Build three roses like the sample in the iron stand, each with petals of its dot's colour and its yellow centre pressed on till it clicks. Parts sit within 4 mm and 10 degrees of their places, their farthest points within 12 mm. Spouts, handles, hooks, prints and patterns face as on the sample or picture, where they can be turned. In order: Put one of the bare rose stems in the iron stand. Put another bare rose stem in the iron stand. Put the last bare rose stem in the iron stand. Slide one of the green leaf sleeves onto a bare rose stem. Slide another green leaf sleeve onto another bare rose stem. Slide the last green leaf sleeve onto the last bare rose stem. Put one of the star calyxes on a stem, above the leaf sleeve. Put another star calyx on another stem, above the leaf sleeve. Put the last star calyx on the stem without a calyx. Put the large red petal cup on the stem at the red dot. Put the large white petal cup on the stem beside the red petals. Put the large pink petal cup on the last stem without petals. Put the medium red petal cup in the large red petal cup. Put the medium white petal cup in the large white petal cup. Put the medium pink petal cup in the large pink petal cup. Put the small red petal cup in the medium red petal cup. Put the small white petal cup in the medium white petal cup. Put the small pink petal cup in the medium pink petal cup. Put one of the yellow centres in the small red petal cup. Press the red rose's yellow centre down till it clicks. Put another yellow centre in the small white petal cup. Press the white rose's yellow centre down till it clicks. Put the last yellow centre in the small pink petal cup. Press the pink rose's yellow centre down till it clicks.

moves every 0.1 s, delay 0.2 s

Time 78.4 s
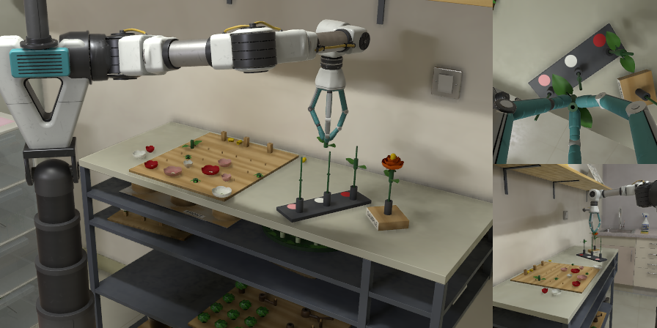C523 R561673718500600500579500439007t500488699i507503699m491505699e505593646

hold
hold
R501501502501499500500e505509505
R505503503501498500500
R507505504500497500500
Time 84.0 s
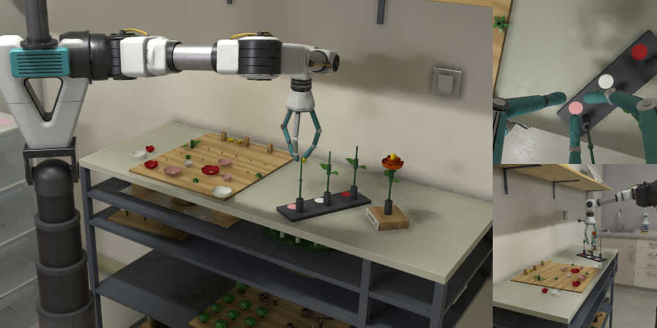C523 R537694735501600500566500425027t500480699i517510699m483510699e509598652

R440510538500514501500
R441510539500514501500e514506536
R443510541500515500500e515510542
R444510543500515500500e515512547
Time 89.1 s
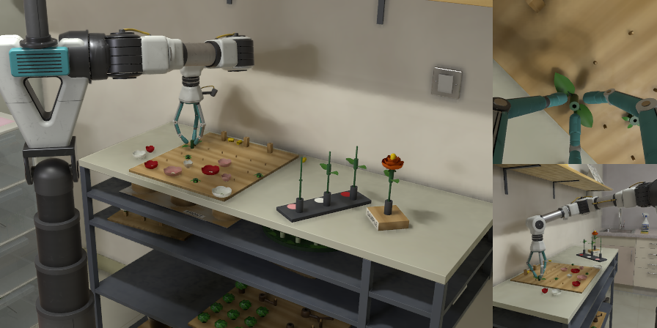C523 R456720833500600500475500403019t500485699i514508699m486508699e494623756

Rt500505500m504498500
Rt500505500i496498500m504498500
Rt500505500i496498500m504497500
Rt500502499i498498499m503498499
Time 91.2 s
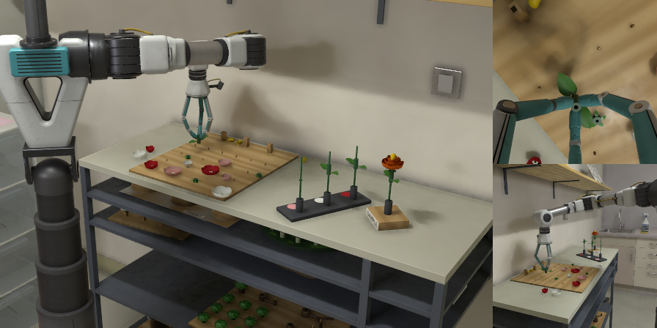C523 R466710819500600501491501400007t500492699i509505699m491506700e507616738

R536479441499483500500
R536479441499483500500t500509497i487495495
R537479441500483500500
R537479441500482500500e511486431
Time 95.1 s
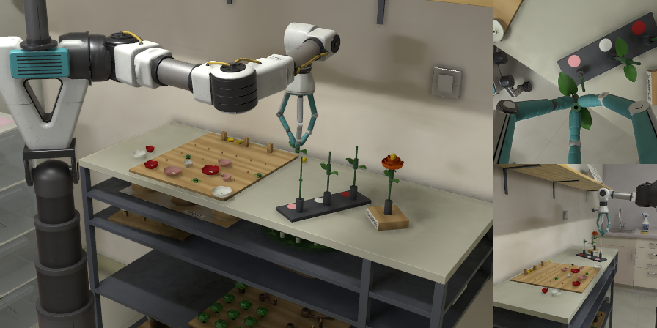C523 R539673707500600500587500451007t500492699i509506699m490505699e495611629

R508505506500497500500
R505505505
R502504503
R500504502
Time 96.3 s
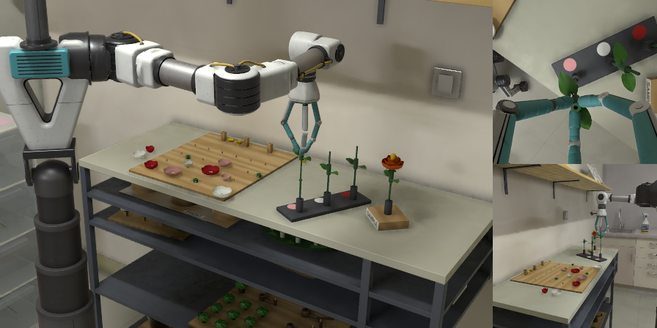C523 R542681708500600500589500455007t500491699i509506698m490505699e496613631

R498522501
R498521501t499508497i488494495m516493493e501517503
R499519501e501517503
R499516501e502513504
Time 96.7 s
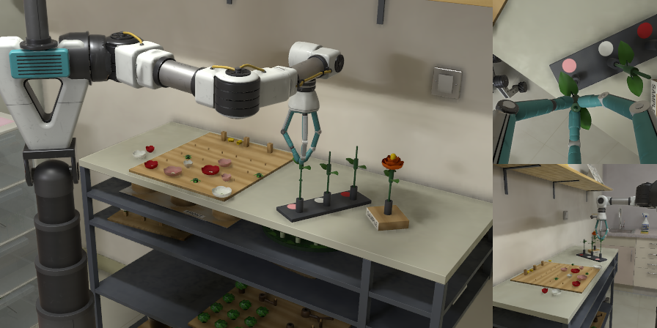C523 R542688708500600500589500455007t500491699i509506698m490505699e496615631

R499513501
R498508501
hold
hold
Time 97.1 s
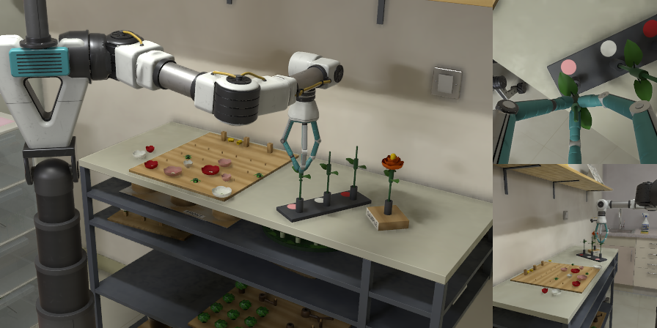C523 R542694708500600500589500455007t500491699i509506698m491506699e496619631

hold
hold
Rt500504499i494497498m508496497
Rt500499500i500500501m500500501
Ri501500500m499500500
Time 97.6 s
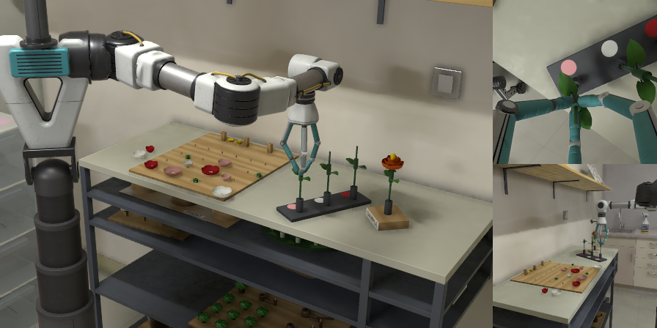C523 R542695708500600500589500455007t500491699i509506698m491506699e496619631

Rt500499500i501501500m499501500
Rt500498500i501501499m499501499
Rt500497500i502501500m498501500
Rt500493500i505503500m496503500
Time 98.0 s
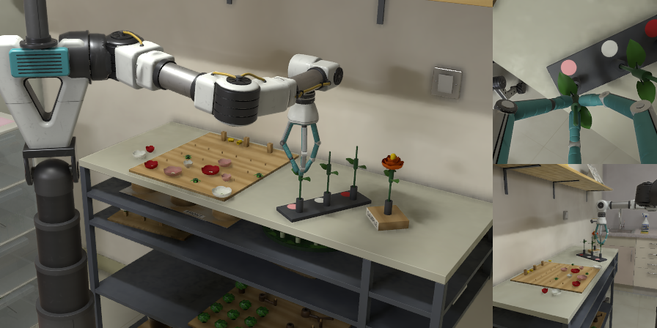C523 R542695708500600500589500455011t500490699i511507699m488507700e496619631

Rt500494500i504502500m496502500
Rt500496500i503501500
hold
hold
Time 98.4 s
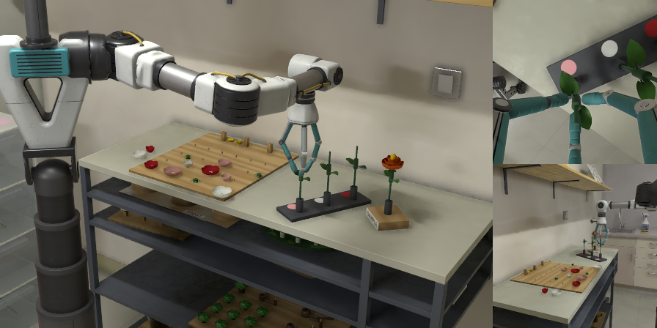C523 R542695708500600500589500455023t500482699i515509699m484509699e496619631

Rt500499500
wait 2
R499492501t500494500i506503500m494503500
R498486502t500490500i509505500m491505500
R495482506
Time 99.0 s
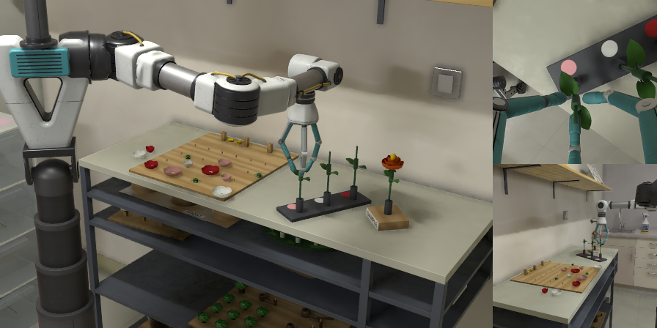C523 R542694708500600500589500455032t500477699i519511699m481511699e496619631

R489484511
R481494521e508503510
R473505530e511506514
R466516540e515510520
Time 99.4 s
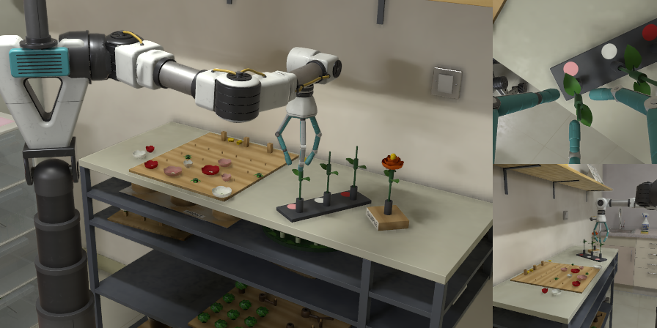C523 R540690711500600500589500455044t500471699i525514699m475514699e497616632

R462523546e519511527
R462526550e521514532
R464527552e523514538
R468528555e525510544
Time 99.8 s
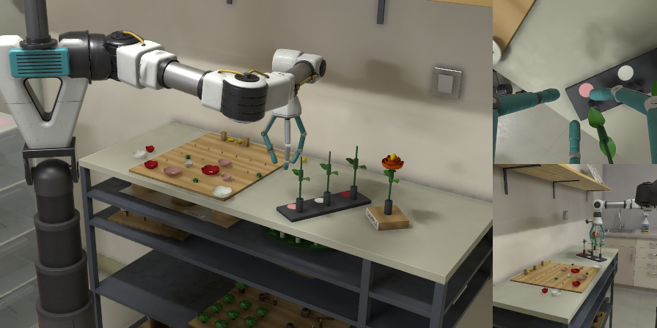C523 R528696725500600500589500455044t500471699i525514699m475514699e502620639

R472528556e525510549
R477528559e525508555
R482527560e523507559
R487526559e521502562
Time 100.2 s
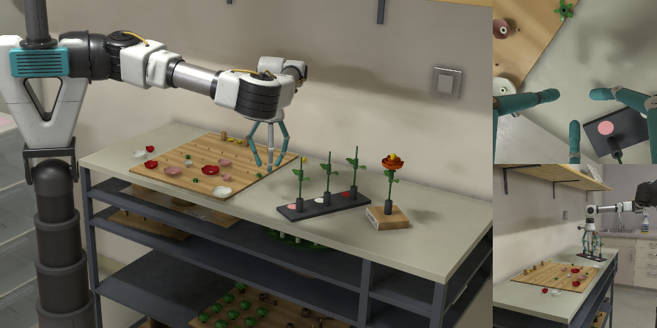C523 R518707746500600500589500455044t500471699i525514699m475514699e510623655

R491525556e517500560
R493521550e513497554
R495517542e509497546
R496512531501500499500e506496535
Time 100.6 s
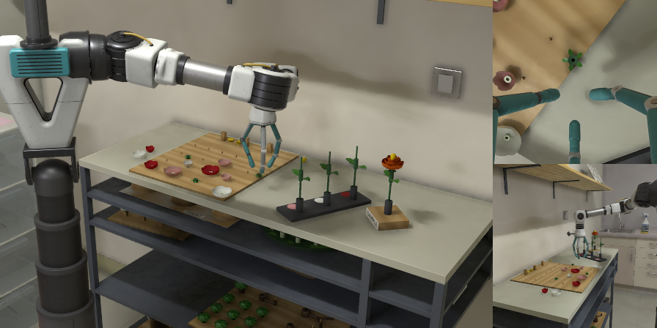C523 R515715762500600499589500455044t500471699i525514699m475514699e516623675

R497508520e503499524
R497504511e501500513
Re500501506
hold
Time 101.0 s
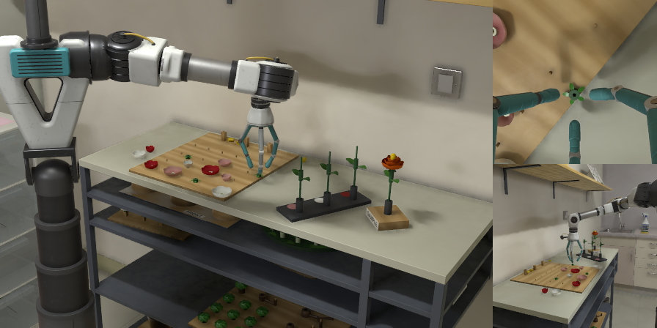C523 R515719771500600500589499455044t500471699i525514699m475514699e518622685

hold
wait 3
R499498498
R499498497
hold
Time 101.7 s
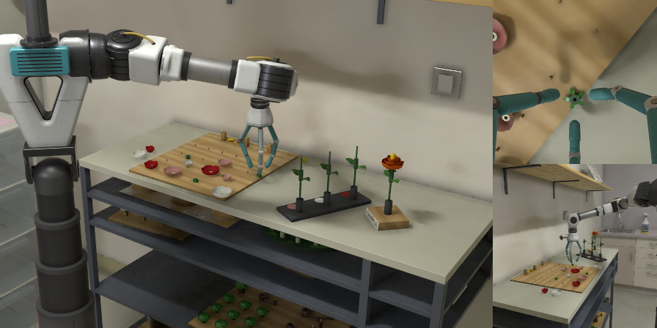C523 R514719772500600500589500455044t500471699i525514699m475514699e518622685

hold
hold
R499503500
R499508500
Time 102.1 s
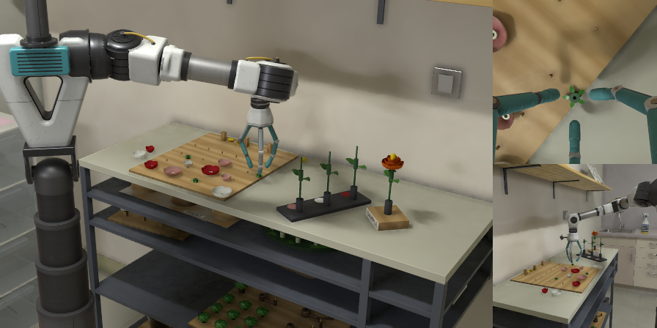C523 R514719771500600500589500455044t500471699i525514699m475514699e518623685

R499511500
R499512500
R499510500
R499508499
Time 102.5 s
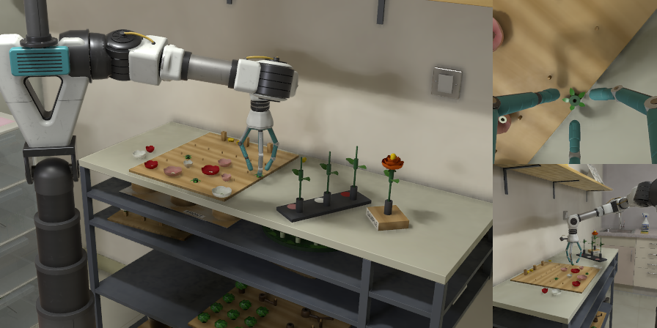C523 R514722771500600500589500455044t500471699i525514699m475514699e518622686

R499504500
R499502499
hold
hold
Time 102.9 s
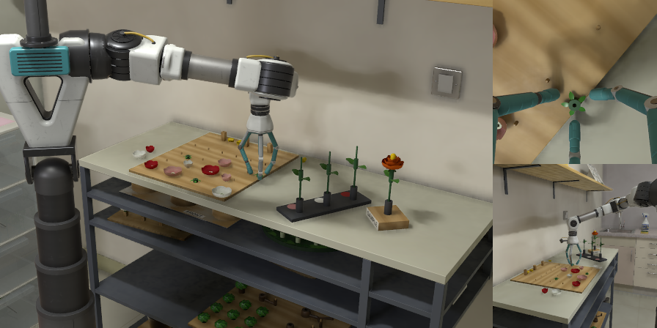C523 R514725772500600500589500455044t500471699i525514699m475514699e518622687

hold
Rt500502500i499499500m502499500
Rt500508500i494497500m504498500
Rt500509500i492496500m504498500
Rt500504500i497498500m504498500
Rt500502500i497498500m504498500
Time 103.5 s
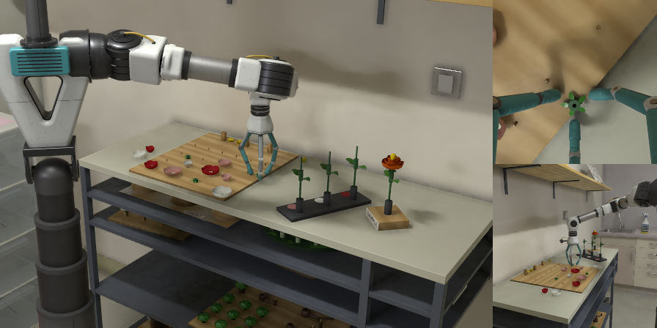C523 R514725771500600500589500455033t500478699i519511699m478512699e518622687

Rt500501500i499499500m501499500
hold
hold
R499492499
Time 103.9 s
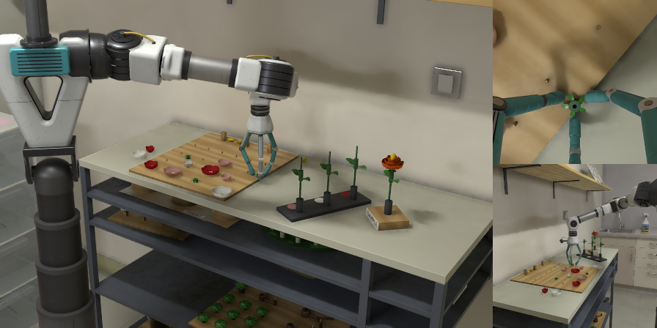C523 R514725771500600500589500455031t500479699i519511699m480512700e518622687

R500486499
R505479495500501500500
R512476490500503500500
R525472481500505500500e497505477
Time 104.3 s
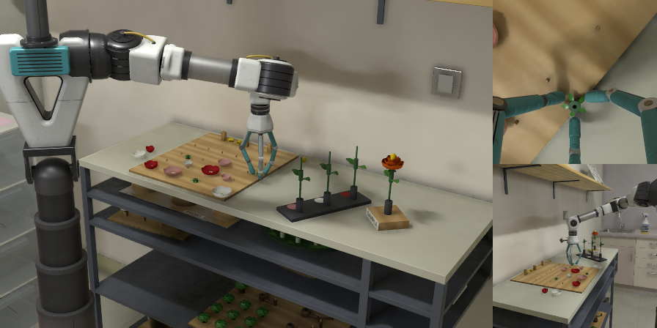C523 R515723771500600500589500455032t500479699i519511699m479512700e518622686

R536469474500506500500e495508470
R544466468500507500500
R548465465500507500500
R549465464500507500500
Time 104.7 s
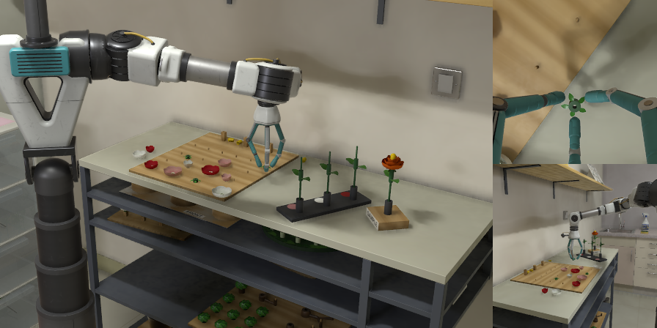C523 R523714766500600500587500450032t500479699i519511699m479512700e517624676

R550464464500507500500e495498479
R550464465500508500500e496498484
R550464465499508500500e497496488
R550465465499508499500e498494491
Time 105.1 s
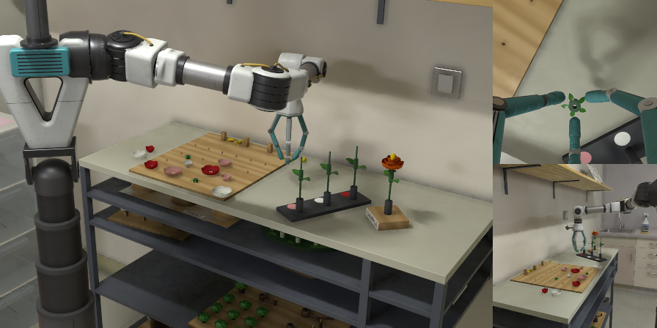C523 R540702754500600501582501443032t500479699i519511699m479512700e514623667

R549464465499507499500e500491496
R549464465500507499500e501491499
R549465465500507499500e502489502
R547467467500507499500e504488507
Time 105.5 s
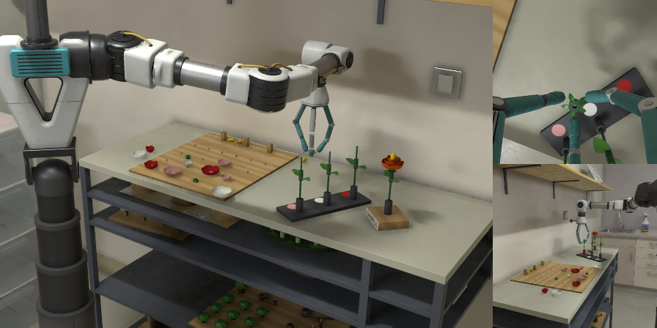C523 R558691742500600500577500436032t500479699i519511699m479512700e514620663

R544469469499507499500e505487511
R537475474499506499500
R529481479499505499500
R520491485
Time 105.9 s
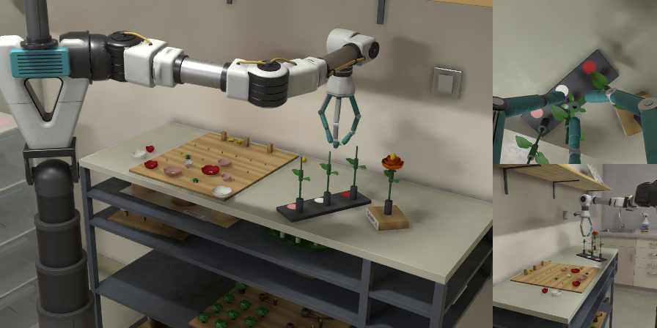C523 R575679730500600500571500429032t500479699i519511699m479512700e514616664

R512498491500502500500
R505502496
hold
R499500500500500499500
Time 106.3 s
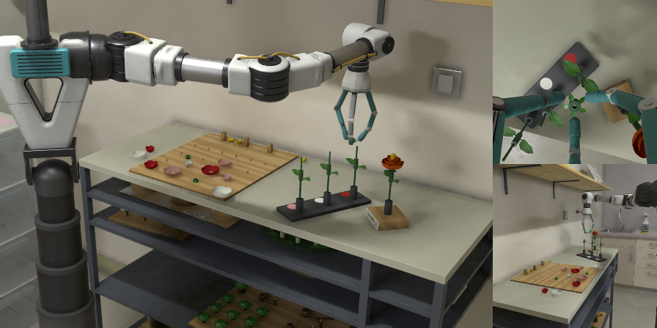C523 R581678726500600500568501427032t500479699i519511699m479512700e515615665

hold
hold
hold
hold
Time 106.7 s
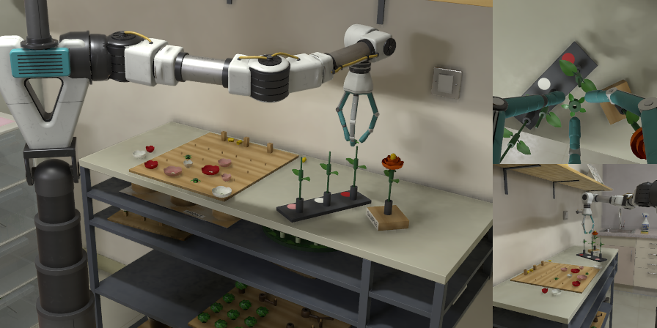C523 R582678726500600500568500427032t500479699i519511699m479512700e515615665

R498498501
R497498502
hold
R498499502
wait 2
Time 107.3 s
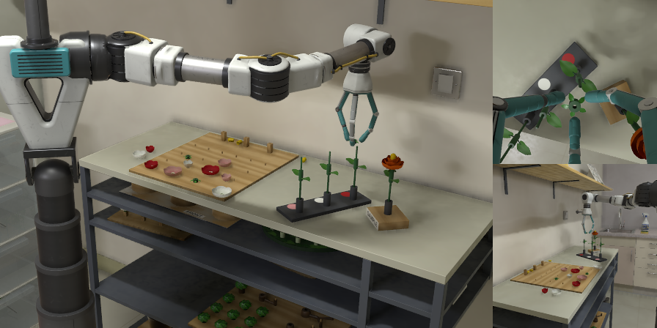C523 R581678727500600500568500427032t500479699i519511699m479512700e515615665

hold
R501501505
R504503509
R507505512
R507506512
R505505508
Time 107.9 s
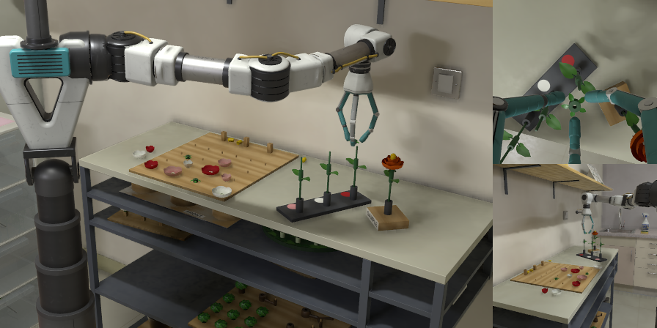C523 R583679728500600500568500427032t500479699i519511699m479512700e516615668

R502505504
R499505501
R498505501
R498505500
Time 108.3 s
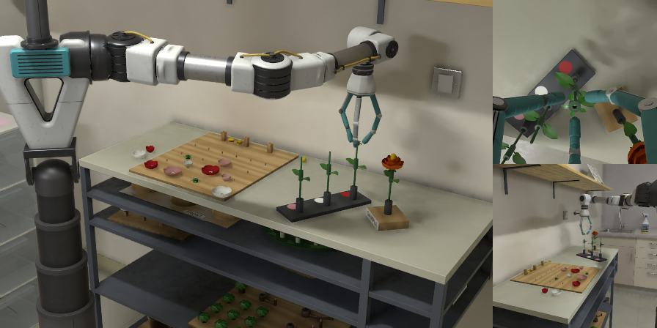C523 R585681731500600500568500427032t500479699i519511699m479512700e516615670

R498506500
R498509500
R498512500
R498515500e502510509
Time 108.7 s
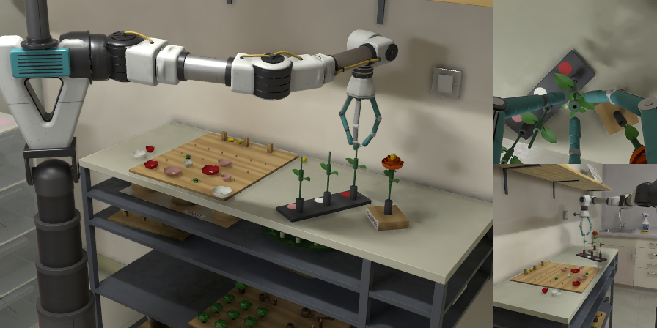C523 R585683731500600500568500427032t500479699i519511699m479512700e516616670

R498517500
R498516500
R498513500
R498508500
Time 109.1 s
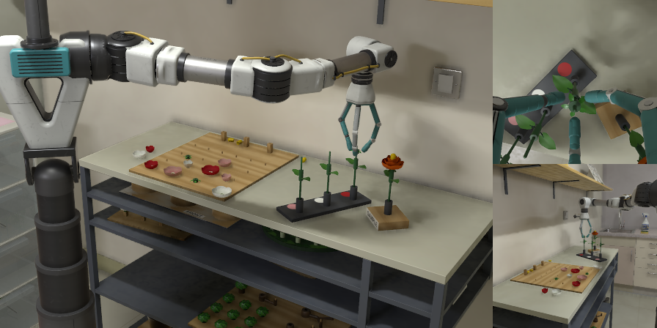C523 R585690731500600500568500427032t500479699i519511699m479512700e516618670

hold
hold
hold
hold
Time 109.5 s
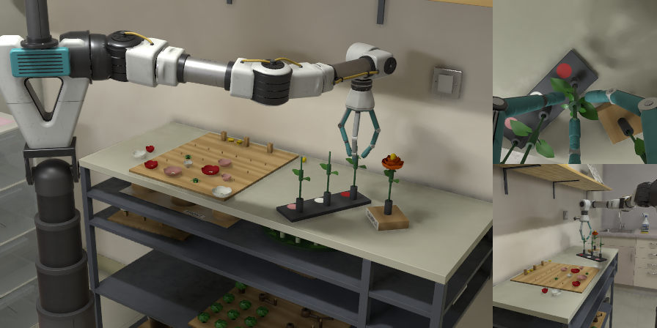C523 R585692731500600500568500427032t500479699i519511699m479512700e516619670

hold
Rt500499500i500500501
Ri501501500m499501500
Rt500498500i502501500m498501500
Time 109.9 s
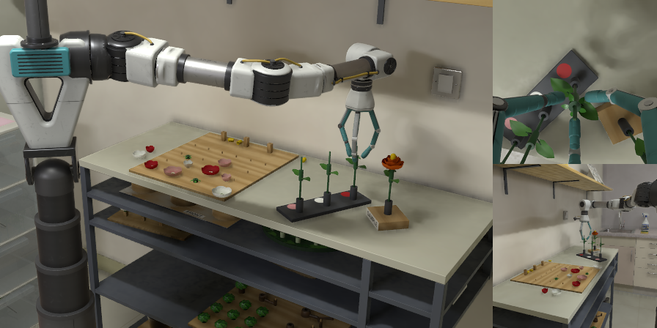C523 R585692731500600500568500427032t500478699i519511700m479512700e516619670

Rt500498500i502501499m497502500
Rt500496500i503502500
hold
Ri502501500
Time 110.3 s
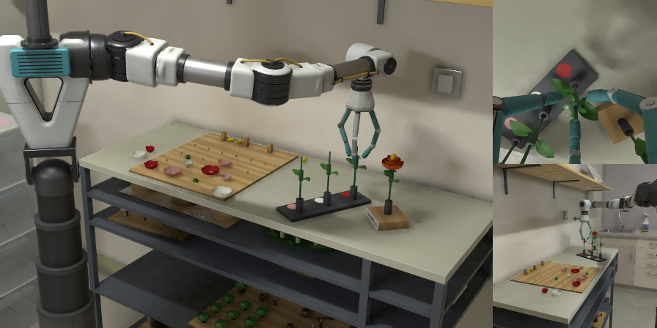C523 R585692731500600500568500427038t500475700i521512699m476514700e516619670

Rt500499500
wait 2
R498492500t500498500i502501500m499501500
R497486501
R492481503
R483482507
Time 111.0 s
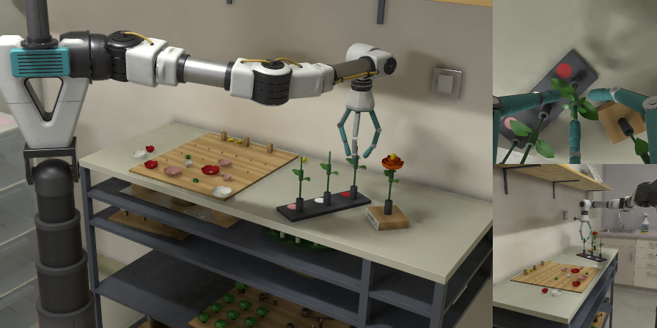C523 R585691731500600500568500427043t500472700i524514699m476514700e516618670

R469490513
R456500519e498507493
R445509524e497511492
R439514527e497514494
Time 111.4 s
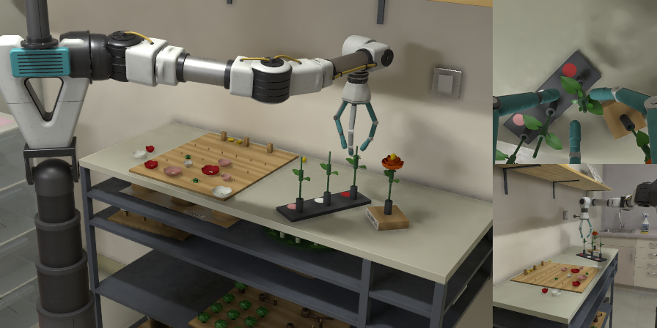C523 R579687733501600500568500427045t500471700i525514699m475515700e515618667

R437517528e497511495
R435518528e498510498
R435518526e499508500
R434518525e500507503
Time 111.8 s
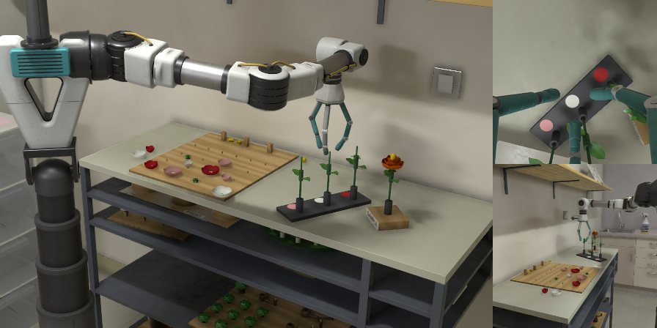C523 R559691742501600500568499427045t500471700i525514699m475515700e514621663

R434518523e501507506
R434518522e502506509
R433518519e502506509
R433518517e503504512
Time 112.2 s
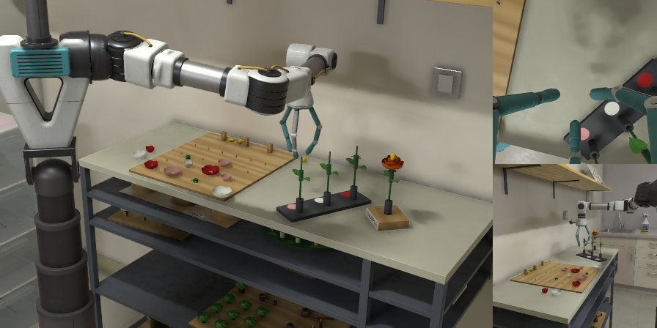C523 R538698750501600500568499427045t500471700i525514699m475515700e513623663

R432518515e503504513
R432518513e504503515
R431518511e504503519
R431519508e505501521
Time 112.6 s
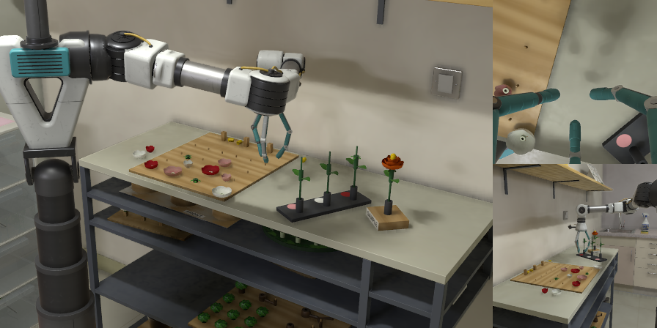C523 R513705756501600500568499427045t500471700i525514699m475515700e514624667

R431518506e506498523
R431518504e506498528
R432517504e507496533
R436517504e507493538
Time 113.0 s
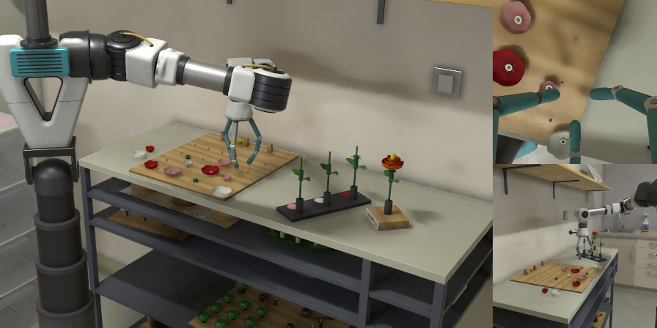C523 R493711759501600500568499427045t500471700i525514699m475515700e516624675

R443515503e506486543
R452512503e505484541
R463509501e503485534
R474506500e501490524
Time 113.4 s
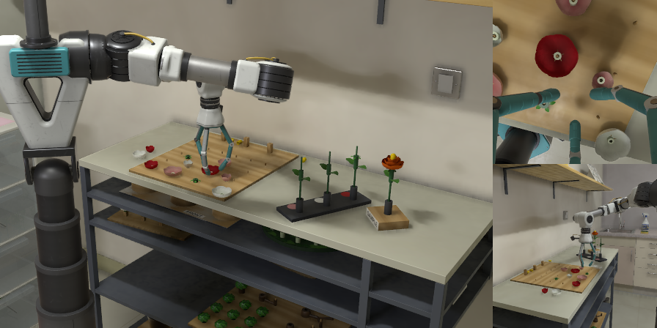C523 R472717760501600500568500427045t500471700i525514699m475515700e518620690

R485503500
hold
hold
hold
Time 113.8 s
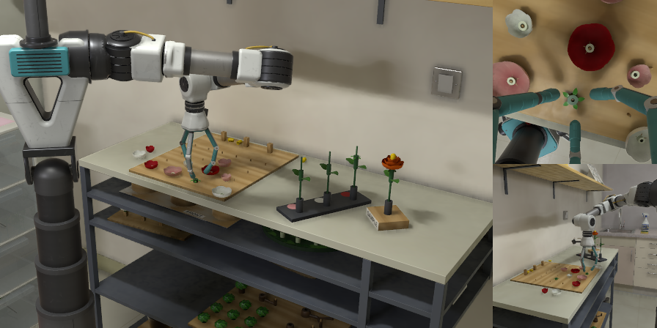C523 R464719760501600500568500427045t500471700i525514699m475515700e519617697

hold
hold
R499498498
R500498498
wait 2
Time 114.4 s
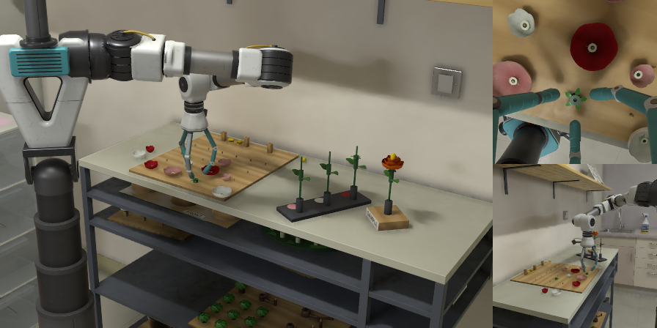C523 R464719760500600500568500427045t500471700i525514699m475515700e519617697

R499499499
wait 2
R499504499
R499508499
R499512499e500495507
R499512499e500493508
